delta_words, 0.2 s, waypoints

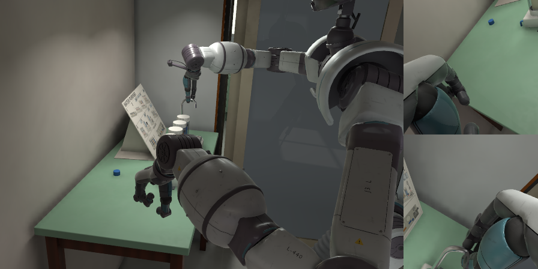R -39 405 1604, -3 100 6, 13 -5 99, 5, tips 22 46 153, 29 71 155, 6 71 154. L -106 529 809, 0 100 0, 74 0 -67, 18, tips 24 -31 133, 25 -86 136, 9 -54 93. Base. Camera 663, 2 34 94, 100 -6 0

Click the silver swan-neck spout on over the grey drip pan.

R down 3 away 1 close 5t501514496i500490497m500496498 L right 0 open 1t500500500i500501499m500500500 B500500500
